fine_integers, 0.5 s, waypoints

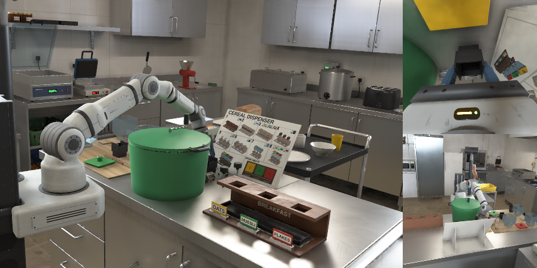R 761 84 58, 6 -41 -91, 99 14 0, 58. Base. Camera -387 -1312 641, 60 76 -25, 79 -61 5
76060,8351,5757,18267,21101,-3951,5752,0,0,0

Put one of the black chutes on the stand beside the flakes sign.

76053,7114,8356,18269,21103,-3941,4771,13,-1,0
